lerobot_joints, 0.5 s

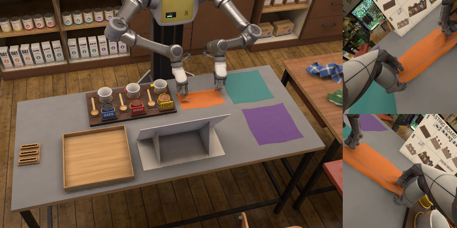R joints 82 54 -97 117 40 -63 97, 657 -119 858, 0 0 -100, 100 5 0, 35, tips 14 25 134, 26 77 135, 7 77 135, -11 43 71. L joints 54 40 -57 112 33 -84 67, 667 91 859, 1 -1 -100, -99 12 -1, 35, tips 14 -25 134, 26 -76 135, 6 -77 135, -11 -43 72. Torso joints 646. Base. Camera 2008 -614 2231, -64 21 -74, 27 96 3
{"right_j1.pos": 82.5, "right_j2.pos": 53.5, "right_j3.pos": -97.3, "right_j4.pos": 116.8, "right_j5.pos": 40.4, "right_j6.pos": -63.4, "right_j7.pos": 96.7, "right_grip.pos": 34, "right_thumb_x.pos": 14.4, "right_thumb_y.pos": 25.2, "right_thumb_z.pos": 134.1, "right_index_x.pos": 25.9, "right_index_y.pos": 76.7, "right_index_z.pos": 135.1, "right_middle_x.pos": 6.5, "right_middle_y.pos": 76.6, "right_middle_z.pos": 135.2, "right_ring_x.pos": -11.0, "right_ring_y.pos": 43.4, "right_ring_z.pos": 71.0, "left_j1.pos": 54.1, "left_j2.pos": 39.6, "left_j3.pos": -57.5, "left_j4.pos": 112.0, "left_j5.pos": 32.9, "left_j6.pos": -84.0, "left_j7.pos": 67.4, "left_grip.pos": 34, "left_thumb_x.pos": 14.4, "left_thumb_y.pos": -25.1, "left_thumb_z.pos": 134.3, "left_index_x.pos": 25.9, "left_index_y.pos": -76.3, "left_index_z.pos": 135.3, "left_middle_x.pos": 6.5, "left_middle_y.pos": -76.7, "left_middle_z.pos": 135.3, "left_ring_x.pos": -10.9, "left_ring_y.pos": -43.3, "left_ring_z.pos": 71.6, "t1.pos": 645.9, "forward.pos": 0.0, "left.pos": 0.0, "turn_left.pos": 0.0}

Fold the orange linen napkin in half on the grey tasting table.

{"right_j1.pos": 82.1, "right_j2.pos": 53.0, "right_j3.pos": -97.2, "right_j4.pos": 116.2, "right_j5.pos": 38.7, "right_j6.pos": -64.0, "right_j7.pos": 97.6, "right_grip.pos": 20, "right_thumb_x.pos": 16.0, "right_thumb_y.pos": 33.2, "right_thumb_z.pos": 134.1, "right_index_x.pos": 25.9, "right_index_y.pos": 69.6, "right_index_z.pos": 135.1, "right_middle_x.pos": 6.5, "right_middle_y.pos": 67.9, "right_middle_z.pos": 135.3, "right_ring_x.pos": -11.0, "right_ring_y.pos": 43.4, "right_ring_z.pos": 71.1, "left_j1.pos": 54.0, "left_j2.pos": 39.4, "left_j3.pos": -57.7, "left_j4.pos": 111.8, "left_j5.pos": 32.0, "left_j6.pos": -83.9, "left_j7.pos": 67.6, "left_grip.pos": 18, "left_thumb_x.pos": 15.9, "left_thumb_y.pos": -33.6, "left_thumb_z.pos": 134.3, "left_index_x.pos": 26.0, "left_index_y.pos": -67.8, "left_index_z.pos": 135.3, "left_middle_x.pos": 6.4, "left_middle_y.pos": -68.0, "left_middle_z.pos": 135.4, "left_ring_x.pos": -10.9, "left_ring_y.pos": -42.9, "left_ring_z.pos": 71.1, "t1.pos": 645.9, "forward.pos": -0.1, "left.pos": 0.1, "turn_left.pos": 0.0}
